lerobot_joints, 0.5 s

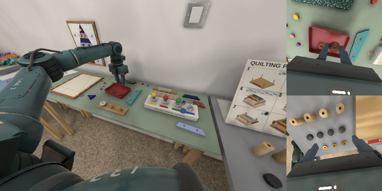R joints 25 114 -22 112 112 -86 11, 314 -475 142, 0 0 -100, 0 -100 0, 110. L joints 99 47 -99 67 97 -90 12, 564 359 72, 0 0 -100, -14 -99 0, 35. Torso joints 249. Base. Head 21 40. Camera 109 30 407, 72 27 -64, 35 -94 0
{"right_j1.pos": 24.7, "right_j2.pos": 114.4, "right_j3.pos": -22.0, "right_j4.pos": 111.7, "right_j5.pos": 112.2, "right_j6.pos": -86.1, "right_j7.pos": 11.1, "right_grip.pos": 100, "left_j1.pos": 99.0, "left_j2.pos": 46.9, "left_j3.pos": -99.0, "left_j4.pos": 67.2, "left_j5.pos": 96.5, "left_j6.pos": -90.0, "left_j7.pos": 12.0, "left_grip.pos": 32, "t1.pos": 249.1, "forward.pos": 0.0, "left.pos": 0.0, "turn_left.pos": 0.0, "pan.pos": 20.6, "tilt.pos": 39.5}

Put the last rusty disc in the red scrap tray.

{"right_j1.pos": 24.7, "right_j2.pos": 114.5, "right_j3.pos": -21.7, "right_j4.pos": 111.6, "right_j5.pos": 112.4, "right_j6.pos": -86.4, "right_j7.pos": 11.1, "right_grip.pos": 100, "left_j1.pos": 97.9, "left_j2.pos": 47.6, "left_j3.pos": -100.7, "left_j4.pos": 65.0, "left_j5.pos": 96.5, "left_j6.pos": -87.6, "left_j7.pos": 8.4, "left_grip.pos": 23, "t1.pos": 246.9, "forward.pos": -0.1, "left.pos": 0.1, "turn_left.pos": 0.0, "pan.pos": 20.6, "tilt.pos": 39.5}
